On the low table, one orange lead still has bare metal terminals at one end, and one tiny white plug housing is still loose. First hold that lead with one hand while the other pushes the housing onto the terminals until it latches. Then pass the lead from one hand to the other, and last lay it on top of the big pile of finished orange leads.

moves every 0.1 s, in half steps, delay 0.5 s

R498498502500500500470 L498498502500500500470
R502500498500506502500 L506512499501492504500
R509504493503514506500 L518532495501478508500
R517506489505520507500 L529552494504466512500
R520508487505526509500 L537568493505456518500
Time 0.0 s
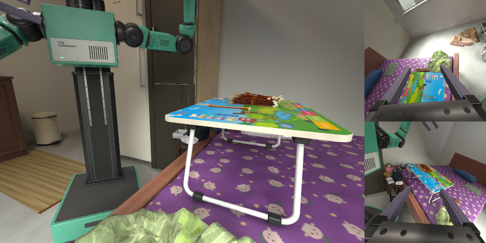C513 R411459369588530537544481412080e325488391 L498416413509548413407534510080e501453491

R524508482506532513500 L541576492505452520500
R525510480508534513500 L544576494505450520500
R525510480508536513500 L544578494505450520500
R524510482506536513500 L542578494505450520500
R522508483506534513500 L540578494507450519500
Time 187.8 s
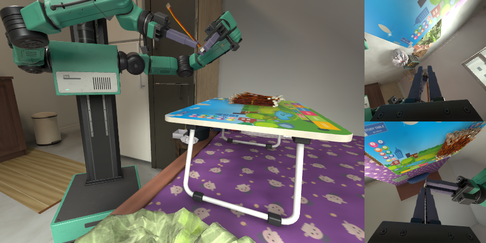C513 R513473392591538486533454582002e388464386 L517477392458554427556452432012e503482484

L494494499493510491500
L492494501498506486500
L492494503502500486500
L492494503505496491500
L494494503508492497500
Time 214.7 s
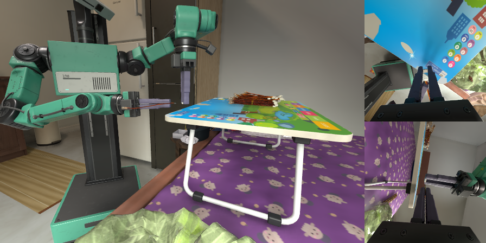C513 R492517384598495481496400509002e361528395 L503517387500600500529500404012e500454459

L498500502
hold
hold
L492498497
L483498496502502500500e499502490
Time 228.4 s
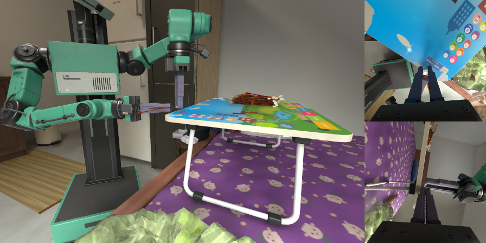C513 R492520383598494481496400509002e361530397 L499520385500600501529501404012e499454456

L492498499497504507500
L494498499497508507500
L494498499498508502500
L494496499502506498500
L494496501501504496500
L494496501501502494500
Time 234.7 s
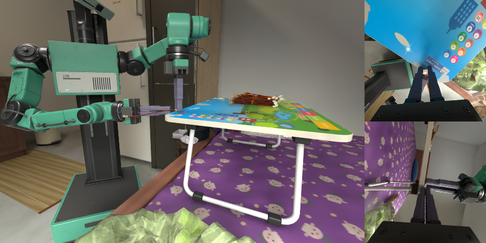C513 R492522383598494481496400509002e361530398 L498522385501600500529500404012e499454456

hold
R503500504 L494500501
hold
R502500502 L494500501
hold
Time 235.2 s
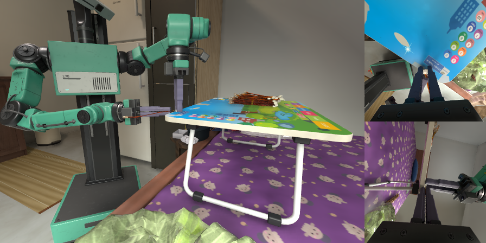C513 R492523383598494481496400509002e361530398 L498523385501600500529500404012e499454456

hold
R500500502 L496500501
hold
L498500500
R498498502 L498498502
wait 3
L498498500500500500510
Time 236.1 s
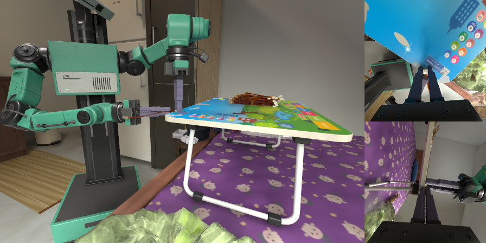C513 R492523383598494481495401509002e361530398 L498523385500600500529500404012e499454456

L498498500500500500507
hold
hold
hold
hold
hold
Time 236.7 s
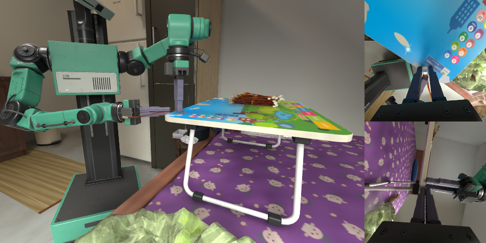C513 R492523383598494481496400509002e361530398 L498523385500600500529500404022e499454456

hold
L500498502
hold
L505496503
L507496503
L507498503
L505498503
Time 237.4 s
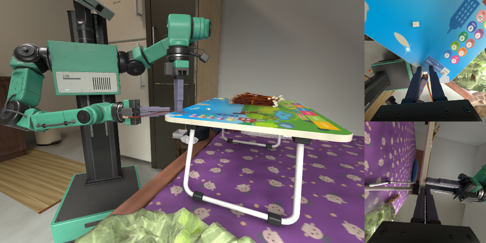C513 R492523383598494482496400509002e361530397 L498523385500600500529500404019e499454456

L503498504
hold
hold
hold
L517484508500500500505
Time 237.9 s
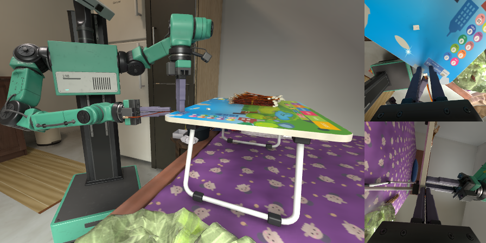C513 R492523383598494482496400509002e361530397 L500523385500600500529500404019e500454457

L539472517
L556478526
L567492533502502498500
L567496531
L558498526
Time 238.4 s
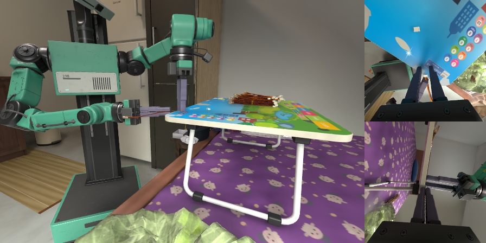C513 R492523383598494481496400509002e361530397 L501523386500600500529500404019e500454457

L546504522
L535508517
L518506510500500500500
hold
L498498500
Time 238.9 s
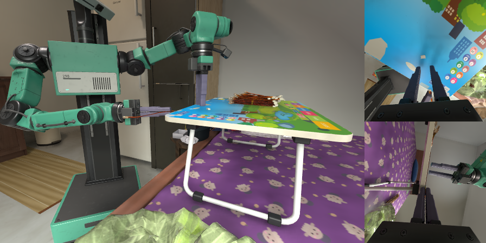C513 R492523384598494482496400509002e361530397 L518519393500600501528501404024e501456462

hold
hold
L496500501
L496504501498500498500
L496504501
L498504498
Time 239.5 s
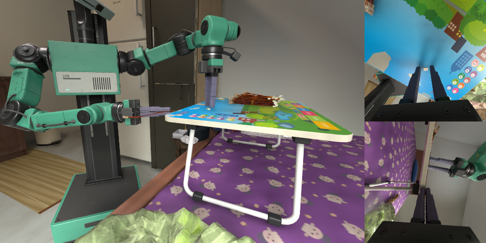C513 R492523383598494481496400509002e361530397 L525521395500600501528501404024e502458464

L498504498
L498504500
L498504502
L498504502
L498504502
L498498500
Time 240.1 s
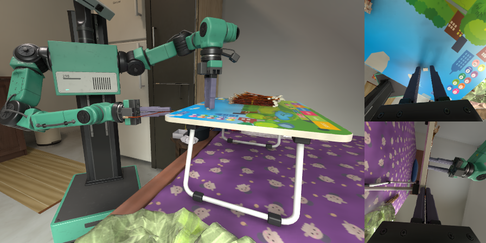C513 R492523384598494482496400509002e361530397 L524522395500600500528500404024e502459464

hold
hold
hold
hold
hold
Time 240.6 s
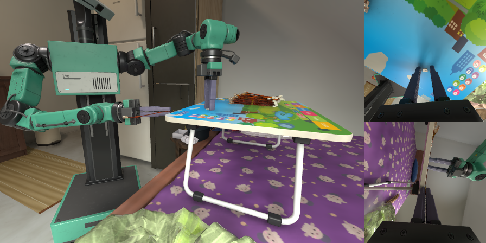C513 R492523384598494482496400509002e361530397 L524523395500600500528499404024e502459464

L498498502500500500476
hold
hold
hold
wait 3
L477490495
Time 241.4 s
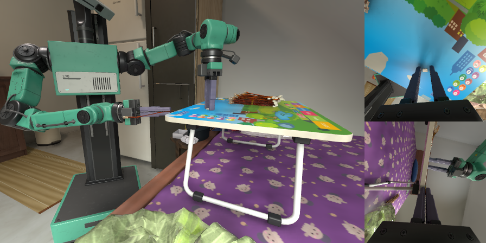C513 R492523383598494482496400509002e361530397 L524523395500600500528500404012e502459464

R498496500 L456484486
R496494501 L440486478
L434496475
R498496502 L436502475
L440502476500498502500
L449500481
R498496500 L458500486
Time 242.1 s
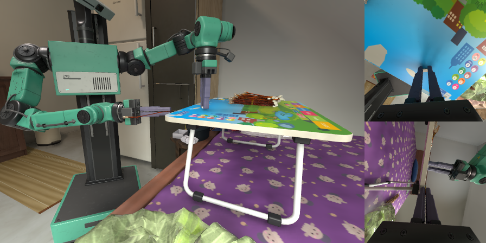C513 R492522383598494482496400509002e361530397 L516521392501600500528500404012e501457463

L466500491
L477500495
L488500498
hold
L498498500
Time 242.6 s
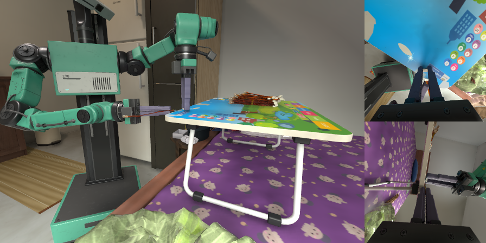C513 R492522384598494481496400509002e361530398 L503522386500600500529500404012e499453458

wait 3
L496496501
hold
hold
L498498500
hold
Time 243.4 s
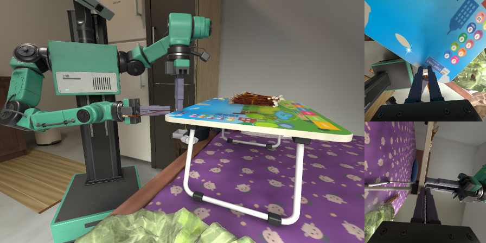C513 R492522383598494481496400509002e361530397 L499523385500600500529500404012e499452457

hold
hold
L498500500
hold
L496498501
hold
L494498501
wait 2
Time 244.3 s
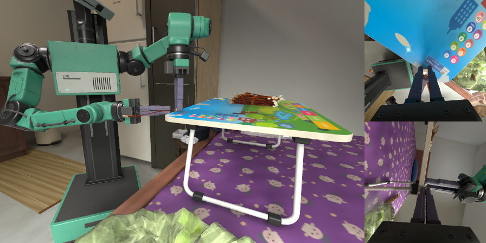C513 R492522383598494481496400509002e361530397 L498523385500600500529500404012e499452456

hold
L498496500
hold
L498496500
hold
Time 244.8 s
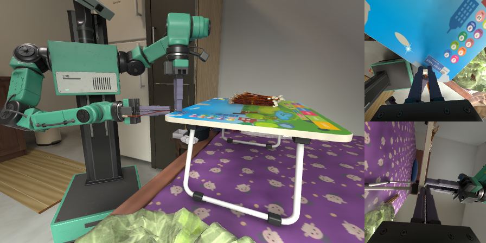C513 R492522383598494481496400509002e361530397 L498523385500600500529500404012e498452456

hold
L496496501
hold
hold
L498496500
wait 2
L496500501500498500500
L494502501500496500500
L494500501498498502500
L496500501497504505500
L496498501498506502500
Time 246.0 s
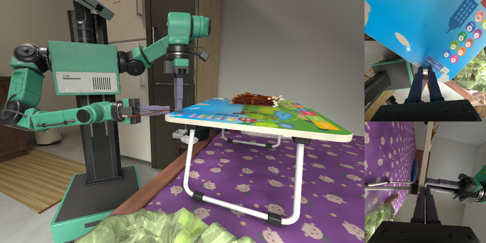C513 R492522383598494481496400509002e361530398 L498522385500600500529500404012e498452456

L496498501502506498500
L496498501503502493500
L496498501501496494500e499502494
L496498503500496500500
L496500503499500504500
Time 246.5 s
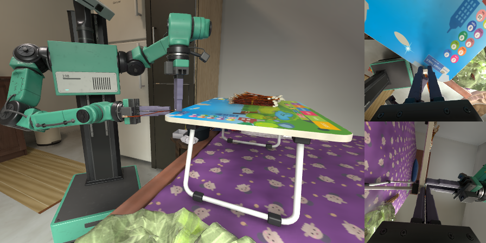C513 R492522383598495481496400509002e360530398 L498523385499600499528500404012e499452457

L496500501499500504500
hold
hold
hold
hold
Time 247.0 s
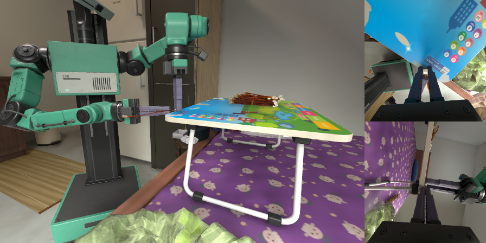C513 R492522383598494481496400509002e361531398 L498522385501600501529500404012e498452456

L498500500
hold
hold
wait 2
L496500503
hold
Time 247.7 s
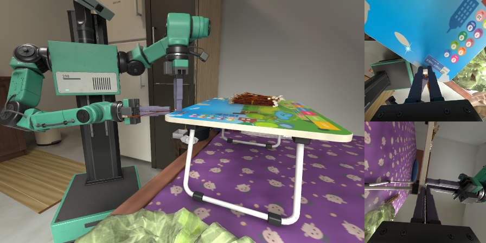C513 R492522383598495481496400509002e361530398 L498523385500600500529500404012e499453456

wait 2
L494498499500496500500
L490498499500494500500
L490498499499498504500
L492498501497502507500
L494500501499506506500
L494500499501508504500
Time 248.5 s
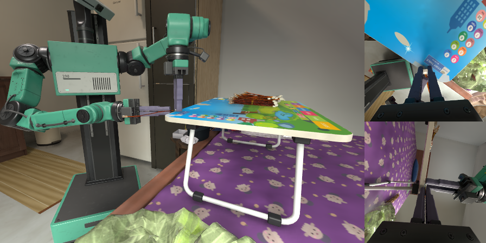C513 R492522383598495481496400509002e360530398 L498523385500600500530500405012e499453456

L492498499500508498500
L492498499501506494500
L492498501501502494500
L494498501501498496500
L494498501502494498500
